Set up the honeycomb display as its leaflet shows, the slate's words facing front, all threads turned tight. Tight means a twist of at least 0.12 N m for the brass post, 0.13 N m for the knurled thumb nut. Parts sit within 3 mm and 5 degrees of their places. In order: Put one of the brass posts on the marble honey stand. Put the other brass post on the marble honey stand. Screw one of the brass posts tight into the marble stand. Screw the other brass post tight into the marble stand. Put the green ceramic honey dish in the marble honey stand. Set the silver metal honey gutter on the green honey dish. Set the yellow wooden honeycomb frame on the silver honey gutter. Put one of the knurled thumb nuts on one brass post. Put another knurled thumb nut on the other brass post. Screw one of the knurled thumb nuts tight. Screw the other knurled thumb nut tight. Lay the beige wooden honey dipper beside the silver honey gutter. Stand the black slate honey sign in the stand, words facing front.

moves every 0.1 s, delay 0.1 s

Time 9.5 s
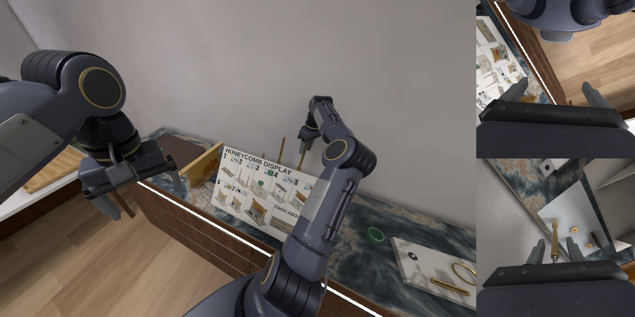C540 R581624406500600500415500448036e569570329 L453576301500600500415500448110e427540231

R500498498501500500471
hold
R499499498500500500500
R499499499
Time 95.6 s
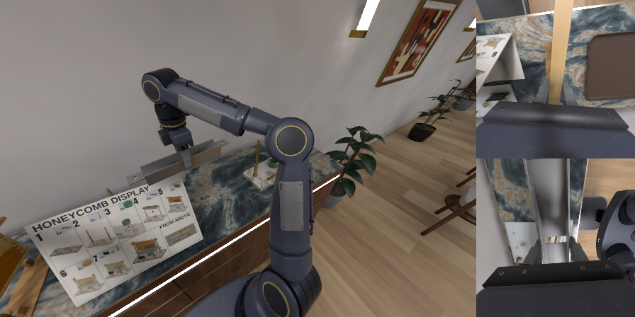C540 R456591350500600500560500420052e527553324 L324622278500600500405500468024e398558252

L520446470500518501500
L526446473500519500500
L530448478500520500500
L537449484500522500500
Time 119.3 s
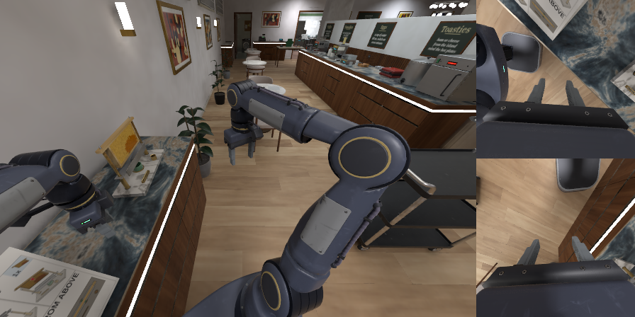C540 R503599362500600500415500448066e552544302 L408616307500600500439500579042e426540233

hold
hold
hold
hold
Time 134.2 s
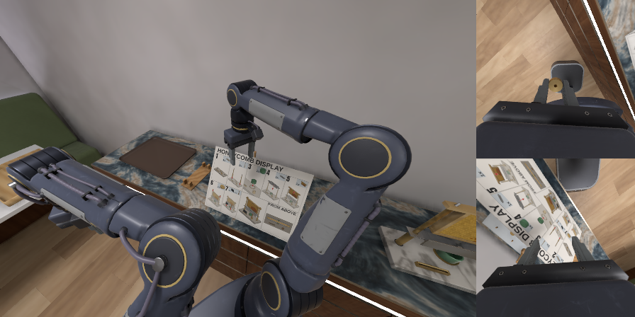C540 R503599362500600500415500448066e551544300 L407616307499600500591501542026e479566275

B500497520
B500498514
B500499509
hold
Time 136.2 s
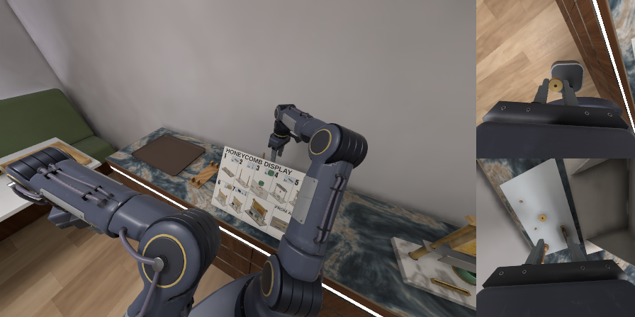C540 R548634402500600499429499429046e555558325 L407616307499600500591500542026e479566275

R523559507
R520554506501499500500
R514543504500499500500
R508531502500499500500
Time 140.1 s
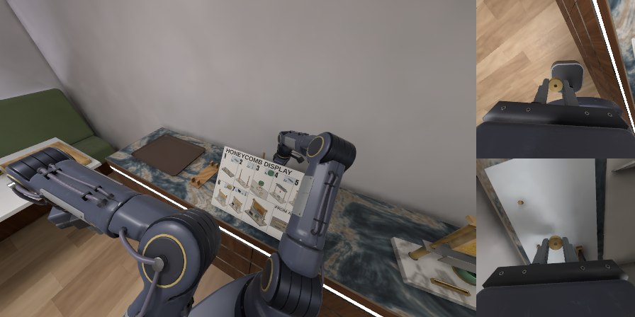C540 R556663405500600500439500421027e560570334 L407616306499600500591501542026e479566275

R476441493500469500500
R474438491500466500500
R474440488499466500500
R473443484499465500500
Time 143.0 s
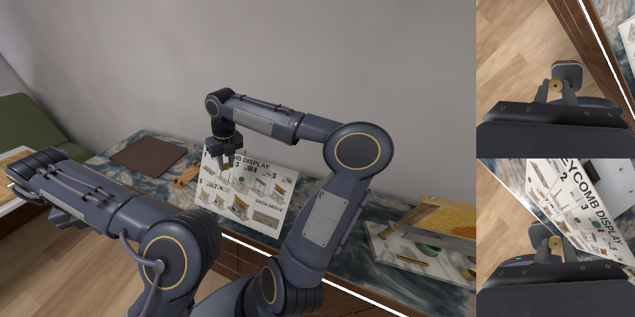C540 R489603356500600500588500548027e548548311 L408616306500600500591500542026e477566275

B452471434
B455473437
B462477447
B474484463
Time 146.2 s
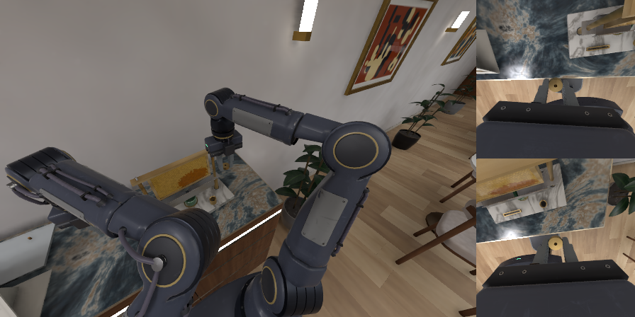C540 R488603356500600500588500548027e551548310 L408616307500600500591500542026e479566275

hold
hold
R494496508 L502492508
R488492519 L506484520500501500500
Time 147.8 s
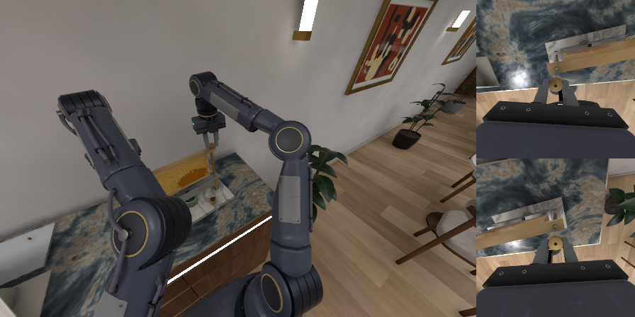C540 R473599382500600500588500548027e531561333 L415599337500600500593500536026e465567283

hold
hold
R500499499
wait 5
R501499497
hold
hold
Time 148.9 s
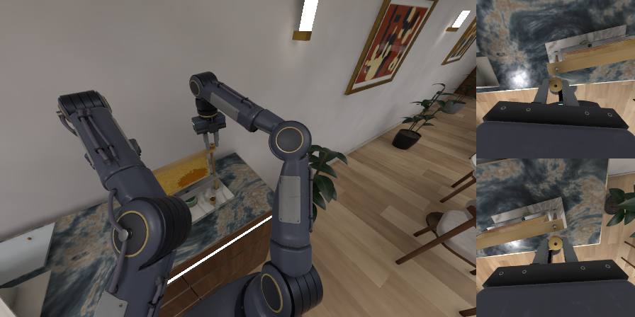C540 R473599382500600500588500548027e532561333 L415599337500600500593500536026e465567283

hold
R496500505 L497500505
R493501510 L495501511e487508511
R493502511 L494503512
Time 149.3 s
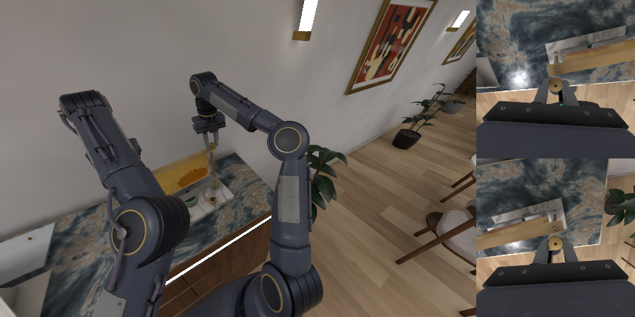C540 R473599384500600500588500548027e531561334 L414599339500600500593500536026e464567284

R495503508 L496503509
R497503503 L498503504
R499504500 L499504500
R500505498 L500505498
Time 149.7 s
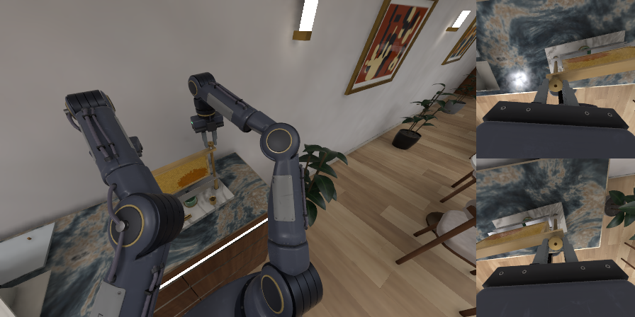C540 R471600387500600500588500548027e527564336 L413600343500600500593500536026e461570287

R500505498 L500505498
R500503498 L500503499
hold
hold
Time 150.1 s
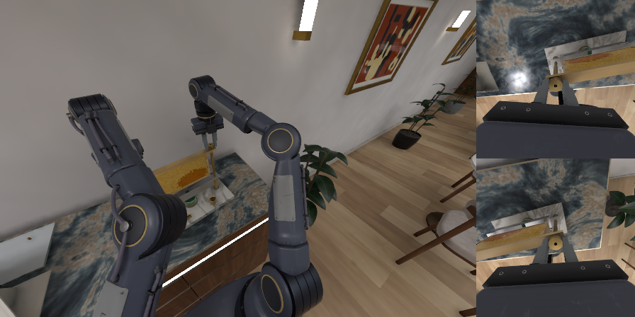C540 R471602387500600500588500548027e528564336 L413602343500600500593500536026e462570287

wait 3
L500500498
hold
hold
L500499498
hold
R500500498
R500501498 L500501498
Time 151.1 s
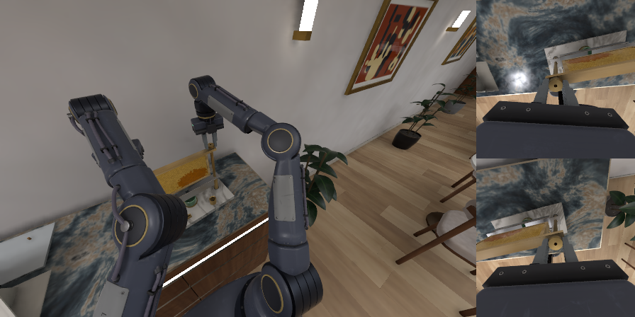C540 R471602387500600500588500548027e528564336 L413603343500600500593500536026e462570287

R500502498500504500500 L500502499500504500500
R500502497500524500500 L500502499500522500500
R499501497500545500500 L500502499500542500500e494489493
R499501497500555500500 L500502499500553500500
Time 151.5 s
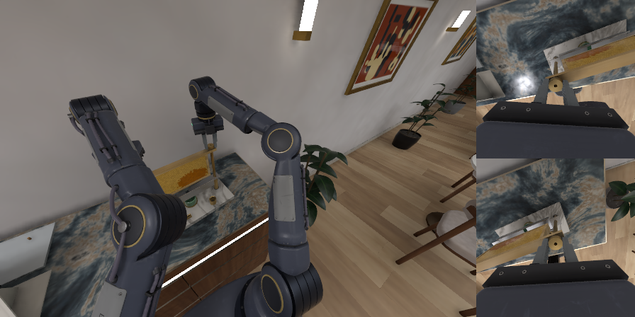C540 R471603387500600501596500527027e528563336 L413603343500600500599500515026e462570286

R499501497500557500500 L500502499500555500500
R500501497500557500500 L500502499500555499500
R500501497500558500500 L500502499500556499500e494494496
R500501497500559500500e497499499 L500502499500556500500
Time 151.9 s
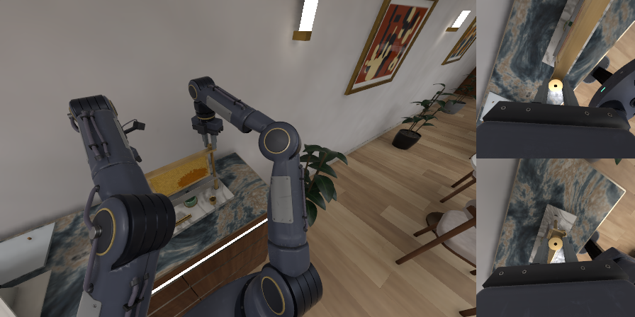C540 R470603387500600501585500447027e526561334 L413603343500600500580500440026e459564282

R500501498500558500500 L500502499500555500500
R500501497500558500500 L500502499500556500500
R500501497500557500500 L500502499500554500500
R500501497500558501500 L500502499500555500500e492495496
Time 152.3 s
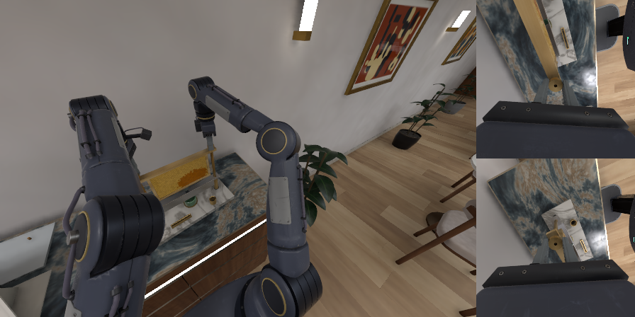C540 R470603387500600500516500401027e525560332 L413603343500600500512500401026e457561280

R501501497500558500500 L500502499500555500500
R501501497500557500500 L500502499499555500500
R501501497499557500500 L500502499499555500500e491495497
R501501497499559500500 L500502499500557500500
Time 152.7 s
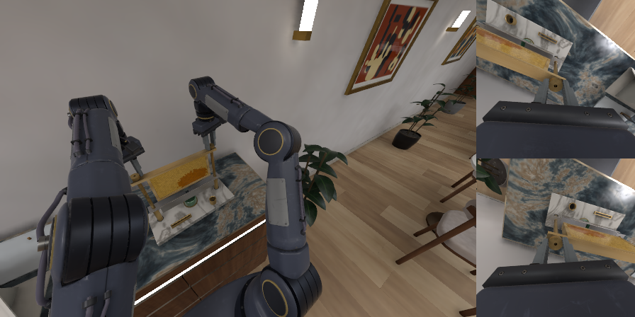C540 R470603388500600501438500422027e523558330 L413603343500600500438500422026e453558277

R501501497499559500500 L500501499500556500500
R501501496499557500500 L500501499500555500500e491497497
R501501496499557500500 L500501499500555500500
R501501496499558500500 L500501499500555500500
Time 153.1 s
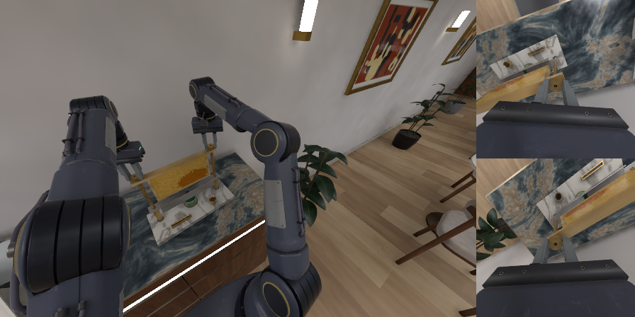C540 R471603388500600501400500496027e521557328 L413603343500600500400500492026e450555274

R500501496500557500500 L500501499500554500500
R500501496500558500500 L500501499500555500500e490498497
R500500496500557501500 L500501499500555500500
R500500496500558501500 L500501499500556500500
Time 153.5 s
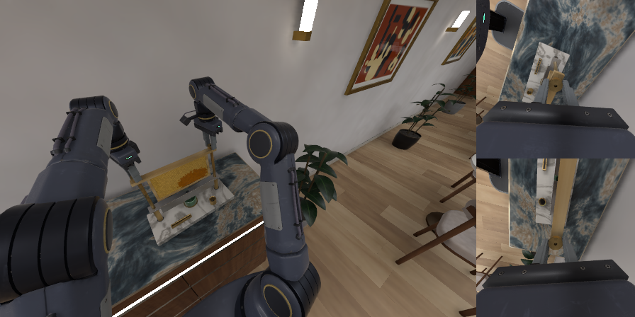C540 R471603388501600501423500563027e519555326 L413603343500600500418500557026e446554272

R500500496500558501500e496499498 L500501499500556500500
R500500496500557500500e496500498 L500501498500555500500
R500500496500558500500 L500501498500556499500
R500500496500558500500 L500501499500555499500e491500499
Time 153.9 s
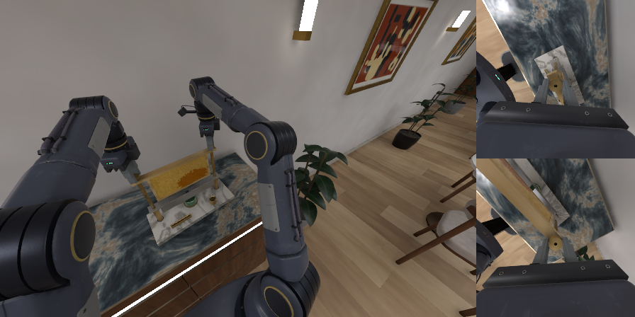C540 R471603387500600500496500600027e517554324 L413603343499600500486500599026e441552269

R499500497500554500500 L500501499500555500500
R500500497500534500500 L500501499500554500500
L500501499500552500500
R500500497500502500500 L500501499500532500500
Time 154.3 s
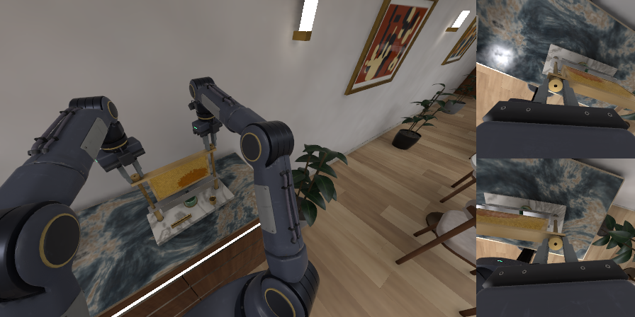C540 R471603387500600500563500577027e515554322 L413603343500600500568500573026e437551268

L500501499500513500500
hold
hold
R500500497500500500510 L500501499500501500510
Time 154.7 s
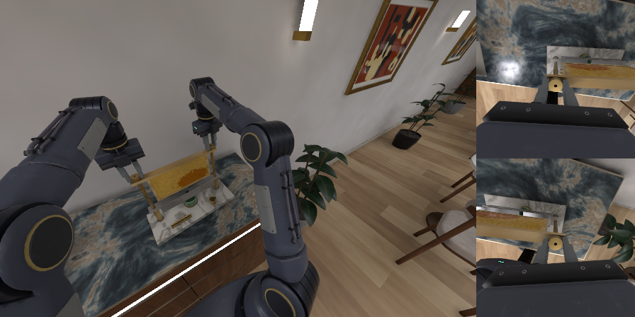C540 R471603387500600500564500577027e515554322 L413603343500600500581500558026e435551268

R500500497500500500508 L500501499500501500509
hold
hold
R500499499500496500500 L500500498500496500500
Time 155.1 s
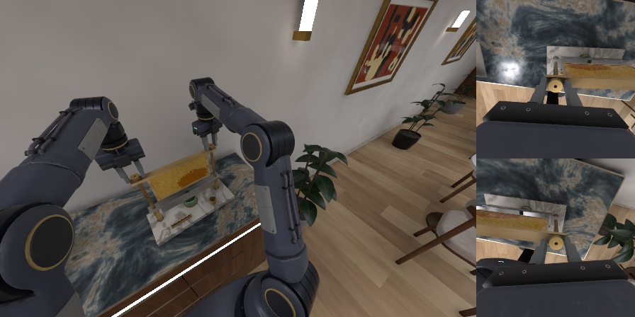C540 R471604387500600500564500577035e515553322 L413604343500600500582500558035e435551268

R500499499500478500500 L500499498500477500500
R499499499500458500500 L500498498500457500500e510501504
R500498499500448500500 L500498499500448500500
R500499499500444500500 L501499499500445501500
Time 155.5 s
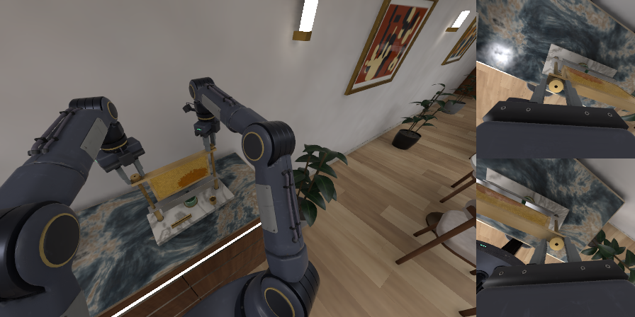C540 R471604387500600500537500593035e516554323 L413604343500600500560500580035e437552268

R500499499500444500500 L500500499500445501500
R500499499500446500500 L500499498501446500500e512504506
R501499499500446500500 L500499498501446500500
R500500498500446500500 L501499499500446500500
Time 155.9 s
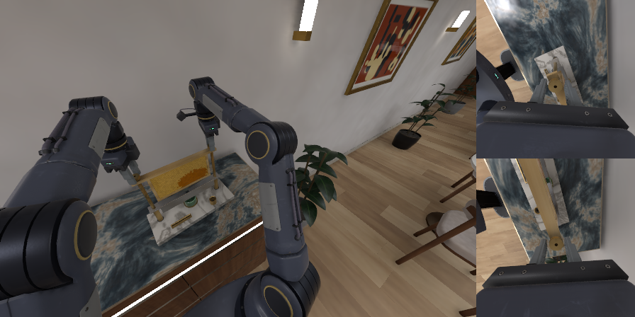C540 R471603387500600500449500586035e518555325 L413603343500600500473500596035e441552270

R500499498500446500500 L500500499500446500500
R500499498500445500500 L500500499500445500500
R500499499500446500500 L500500498500446500500e511505508
R500500499500446500500 L500499498500446500500
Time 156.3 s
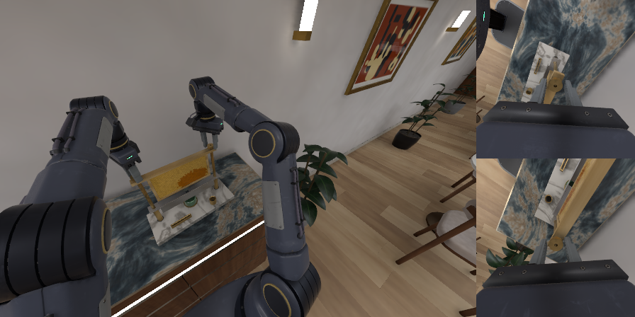C540 R471603387500600500403500522035e520556326 L413603343500600500412500547035e445553272

R500500498500447500500 L501500498500447500500
R500500498500446500500e505506508 L500499498500446500500e509507508
R500499498500445500500 L500499498500445500500
R500499499500446500500 L500499499501446500500
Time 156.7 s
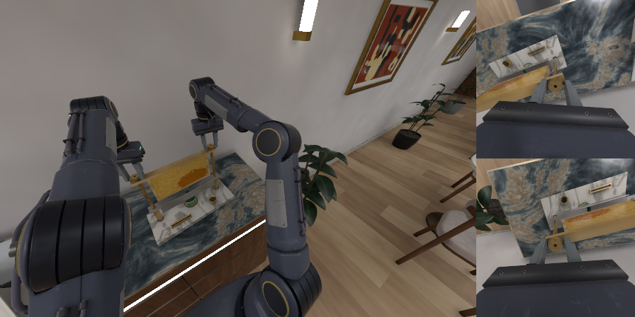C540 R471603387500600500416500446035e522557329 L413603343500600500405500470035e450556275

R500499498500445500500 L500500499501445500500
R500499498500445500500 L500500498500445500500e508509509
R500500498500444500500 L500500498500445500500
R500500499501446500500 L500500499500446500500
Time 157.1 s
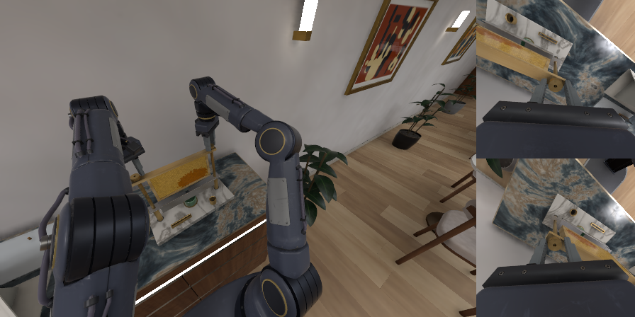C540 R471603387500600500481500402035e524559331 L413603343500600500456500410035e454558277

R500499499501445500500 L500499498500445500500e506509509
R499499498500445499500 L499499498500445500500
R500499498500445499500 L500499499501445500500
R500499498500445500500 L499500499501445500500e506509508
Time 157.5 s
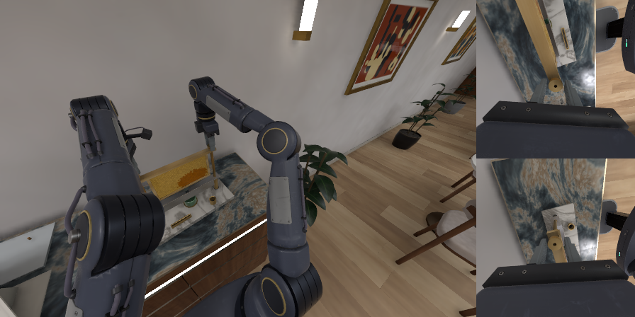C540 R470603387500600500557500418035e525560333 L413603343500600499534500406035e457561280

R500499498500445500500 L500500498500445500500
R500500499500449500500 L500500498500449500500
R500499499500469500500 L500499498500468500500
R499499498500488500500
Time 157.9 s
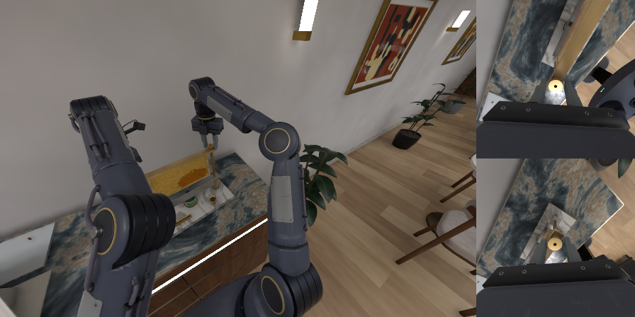C540 R471604387500600500598500479035e526562334 L413603343500600500589500455035e459564282

hold
hold
R500499498500501500482 L499500499501500500482
hold
hold
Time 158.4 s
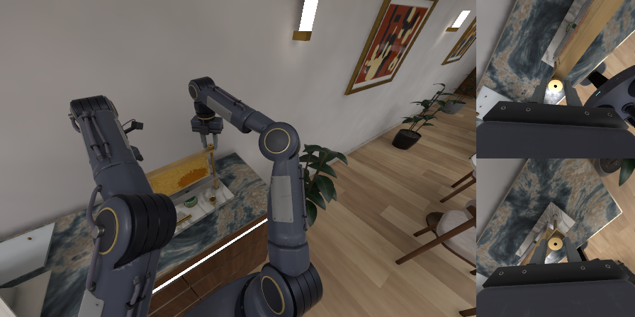C540 R471603387500600500599500483035e526562335 L413603343500600500591500459035e459565283

L500499498
hold
hold
R500499499501503500500 L500499498500504500500
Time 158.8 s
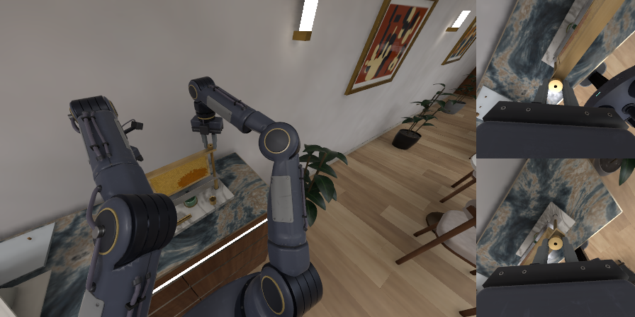C540 R471603387500600500599500483027e526562335 L413604343500600500591500459026e460565283

R500499499501522500500e500501501 L500499498500523500500e497500501
R500499499500543500500 L500499498500543500500
R500499499500552500500 L500499498500552500500
R501499498501555500500 L499499498500555500500
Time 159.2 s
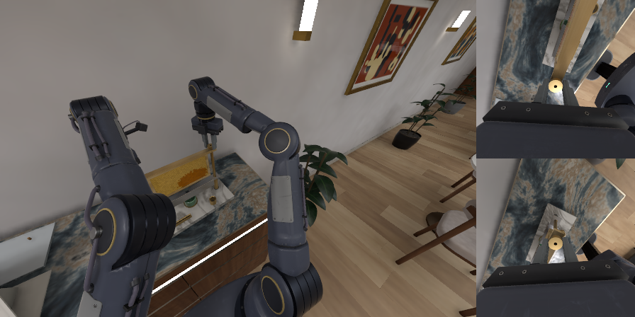C540 R471603387500600500593500462027e526562335 L413604343500600500579500439026e459564282

R501499498501555500500 L499499498500555500500e492495496
R501499498500554500500 L499499498500555500500
R501499498500555500500 L499499498500556500500
R501499498500555500500 L499499499500555500500
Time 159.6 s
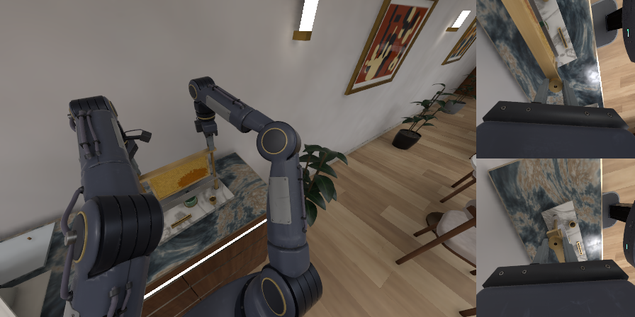C540 R470603387500600500528500404027e525560332 L413603343500600500501500400026e456560279

R501499497500555500500 L499499499500555501500e492496497
R501499497500554499500 L499499499500555501500
R501499497500554499500 L500499499500555500500
R501499496500555499500 L500499499500555500500
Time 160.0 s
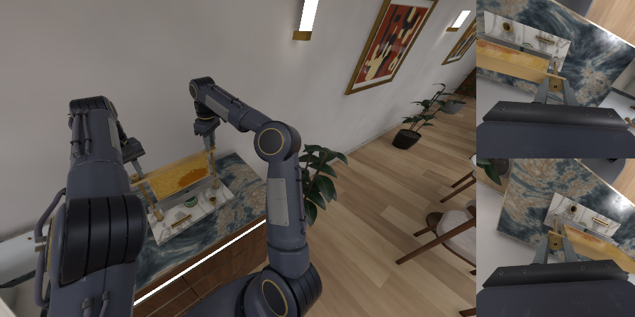C540 R470603387500600500450500413027e523558330 L413603343500600500428500430026e453557276

R501499496500555500500 L500499499500556500500e491497497
R501499496500555500500 L500499499501556500500
R501499496499554499500e495500499 L500499499501554500500
R500499496499555500500 L500499499500556500500
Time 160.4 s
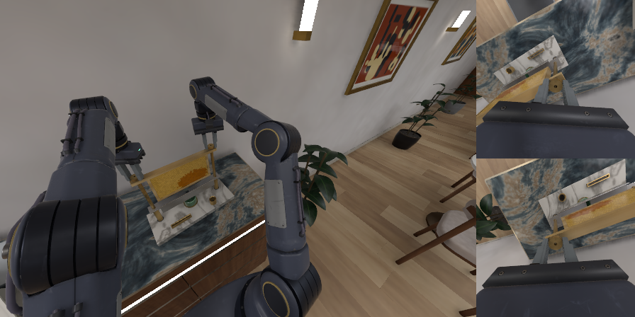C540 R471603387500600501403500475027e521556328 L413604343500600500400500504026e449555273

R500499496499555500500 L500499499500556500500e490498498
R500499496499554500500 L500499499501554500500
R500499496499554500500 L500499499501555500500
R499499496500554500500 L500499499500555500500
